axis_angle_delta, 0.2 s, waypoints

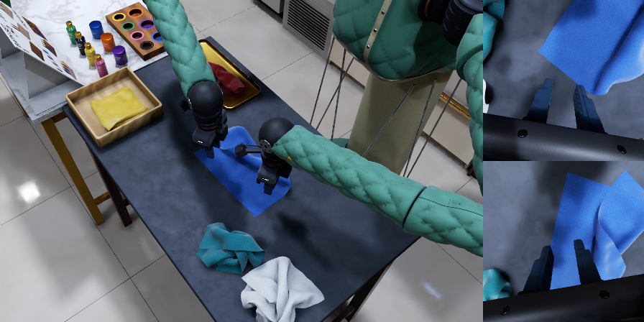R 669 22 108, -5 -1 -100, -81 -58 4, 29. L 594 203 105, 1 -2 -100, -81 -58 0, 29. Base. Camera 992 712 1104, -30 -50 -81, -86 51 0

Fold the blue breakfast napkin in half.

right position: 0.5 -2.5 -0.7; rotation: -0.05 -0.03 -1.00 9.5
left position: 1.4 0.0 -0.7; rotation: 0.03 0.08 -1.00 9.0
base: 0.0 0.0 0.0
